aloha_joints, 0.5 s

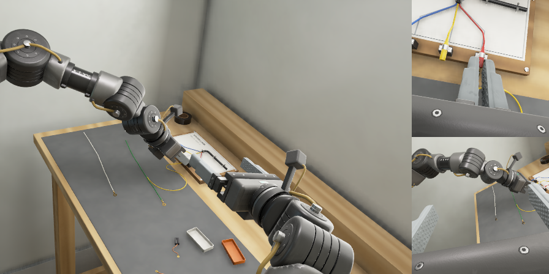R joints 67 47 -30 85 -63 39 -103, 603 -232 294, 17 98 -7, 95 -18 -27, 110. L joints 99 4 -123 58 -39 -9 -38, 806 93 40, 67 -9 -73, -13 -99 0, 6. Torso joints 652. Camera 100 -673 738, 61 60 -51, 75 -65 14
[1.727, 0.078, -2.148, 1.010, -0.683, -0.161, -0.657, 0.05, 1.161, 0.824, -0.528, 1.482, -1.099, 0.683, -1.794, 1.00, 0.652]

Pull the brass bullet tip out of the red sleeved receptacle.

[1.746, 0.109, -2.137, 1.106, -0.701, -0.215, -0.622, 0.00, 1.157, 0.827, -0.521, 1.495, -1.097, 0.680, -1.787, 1.00, 0.652]
